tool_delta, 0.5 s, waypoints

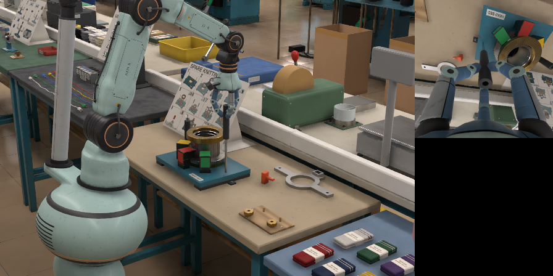R 63 689 2057, -2 100 1, -29 -1 96, 14, tips 0 -14 145, 15 8 146, -12 8 145. Base. Camera 937, 0 35 94, 100 0 0

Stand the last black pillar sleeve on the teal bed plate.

R498500579500500500503t501523486i468480473m529484477
